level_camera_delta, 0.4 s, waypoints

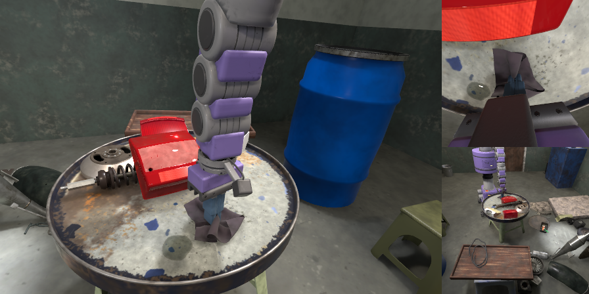R 11 356 381, 0 100 0, 78 0 62, 3. Base. Camera 870, 4 46 89, 100 -8 0

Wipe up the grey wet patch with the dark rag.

R431501467500500500502
